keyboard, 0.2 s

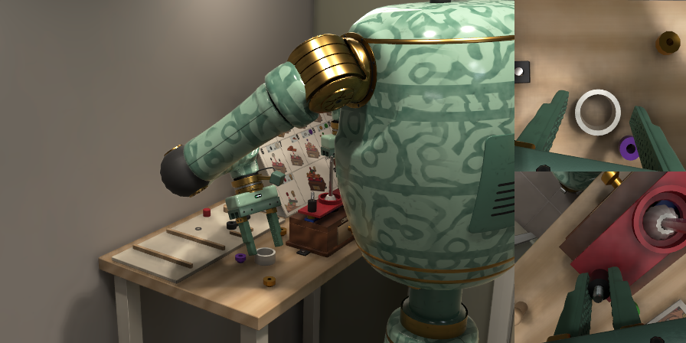R 212 588 1635, 5 99 -10, -92 0 -40, 18. L 16 659 1442, 27 90 -33, -78 0 -63, 62. Base. Camera 697, 0 32 95, 100 0 0

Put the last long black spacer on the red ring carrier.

R> f5 x18 L> f10 w1
